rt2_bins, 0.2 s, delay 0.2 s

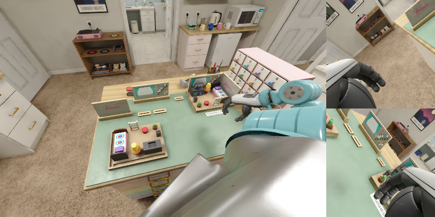R 170 -504 128, 1 0 -100, 99 -11 1, 38, tips 15 20 124, 24 73 125, 7 73 125. L 418 299 196, 0 -1 -100, -94 35 -1, 60, tips 15 -9 125, 24 -84 125, 7 -84 125. Base. Head -42 47. Camera 123 -53 533, 51 -46 -73, -67 -74 0

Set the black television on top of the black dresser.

0 107 121 120 129 128 102 155 128 128 128 128 128 128 128 128 128 128 128 128 128 128 128 97 128 128 128 128 128 128 128 128 128 128 128 128 128 128
